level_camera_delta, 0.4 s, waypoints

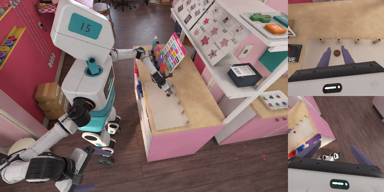R -157 687 121, 44 89 15, -41 34 -85, 128. L 263 943 784, 54 82 20, 34 0 -94, 44. Base. Camera 1878, 3 80 60, 100 -4 0

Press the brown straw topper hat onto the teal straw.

R500500500 L499524500500500500500 B500500500
